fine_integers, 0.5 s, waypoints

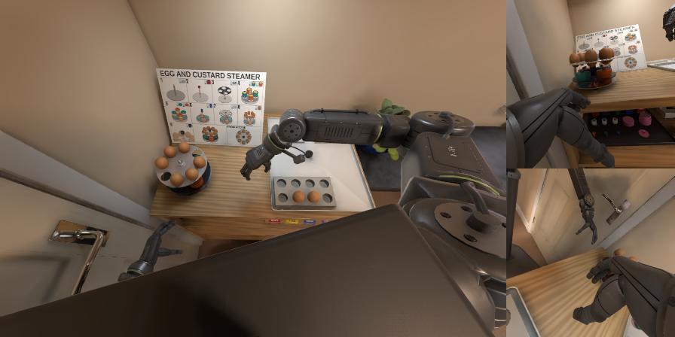R 371 -99 135, 1 0 -100, -10 100 0, 52, tips 13 7 105, 20 72 105, 5 72 106, -8 34 55, -18 33 50. L 265 217 8, 27 -57 -78, -96 -9 -27, 81, tips 13 10 103, 18 -89 104, 3 -90 105, -11 -90 102, -24 -88 86. Base. Head -15 60. Camera 116 -17 631, 48 -13 -87, -26 -97 0
37111,-9909,13459,-1509,31309,-62,5216,1273,694,10451,2014,7183,10539,549,7156,10577,-837,3427,5512,-1812,3332,5004,26517,21672,839,19567,-19485,9231,8060,1264,1035,10330,1773,-8904,10425,333,-8954,10525,-1054,-9011,10210,-2366,-8788,8574,0,0,0,-2600,10473

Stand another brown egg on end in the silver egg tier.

28667,-23768,8683,-3888,31148,-27,5212,1285,694,10450,1942,7229,10536,546,7174,10580,-839,3427,5512,-1754,3336,4938,26471,21644,857,19572,-19481,9231,8060,1264,1035,10330,1773,-8903,10426,333,-8953,10525,-1054,-9011,10210,-2366,-8787,8574,-22,5,-1,-2599,10473
